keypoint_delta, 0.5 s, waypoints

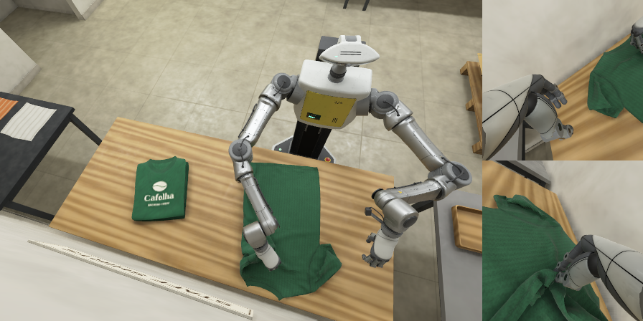R 68 1177 96, 0 100 0, 58 1 -81, 0, tips 17 43 134, 26 55 136, 3 51 134, -11 50 131. L 436 1018 119, 2 100 9, 27 -9 96, 45, tips 14 -20 134, 25 -81 135, 6 -82 135, -12 -82 131. Base. Camera 1220, -5 89 46, 100 6 0

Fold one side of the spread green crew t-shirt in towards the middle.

R514485481500500502504500494t506542476i492474487m503490494r500501500 L500499501499501494500500503t500500500m500499499 B500500500
